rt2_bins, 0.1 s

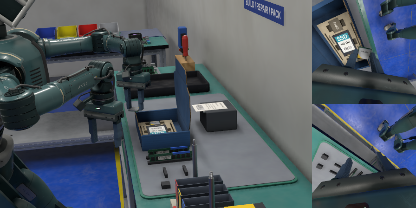R 337 -300 119, -1 0 -100, -79 61 1, 73. L 447 1 118, -1 1 -100, -84 54 1, 37. Base. Camera 346 -1727 684, 10 95 -31, 99 -12 -6

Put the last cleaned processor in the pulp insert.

0 128 128 128 128 128 128 85 133 121 126 128 128 137 181 128 128 128
